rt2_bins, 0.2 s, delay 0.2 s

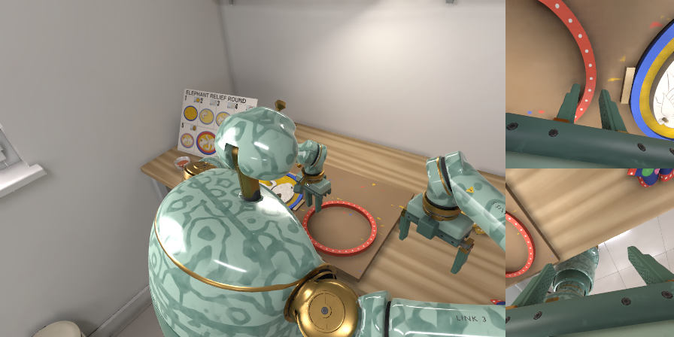R 416 -228 996, 0 0 -100, 0 -100 0, 110. L 442 162 845, 0 -1 -100, -4 100 0, 30. Base. Camera -104 -430 1597, 40 71 -58, 81 -57 -13

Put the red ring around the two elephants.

0 128 128 128 128 128 128 0 128 128 128 128 128 128 186 128 128 128
